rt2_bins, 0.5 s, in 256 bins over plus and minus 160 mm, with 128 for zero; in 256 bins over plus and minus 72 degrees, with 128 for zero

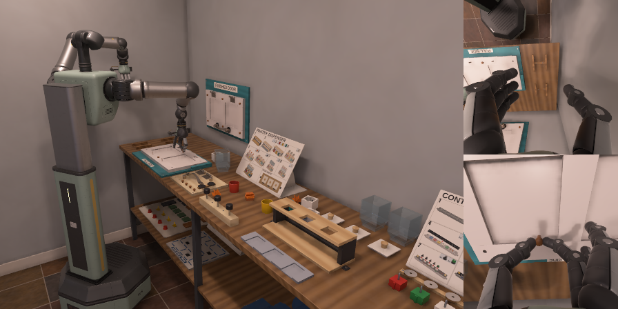R 486 -314 906, 0 1 -100, 50 86 1, 9, tips 0 -16 144, 23 78 145, 0 10 146, -23 78 145. L 577 191 1273, -1 0 -100, 63 77 -1, 76, tips 0 48 145, 23 -46 147, 0 -46 146, -23 -46 147. Base. Camera -1406 -1533 1619, 86 39 -32, 42 -91 0

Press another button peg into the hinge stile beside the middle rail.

0 185 159 119 129 128 128 255 128 128 128 128 128 128 128 128 128 128 128 128 128 128 128 128 128 128 100 128 128 128 128 128 128 128 128 128 128 128 128 128 128 128
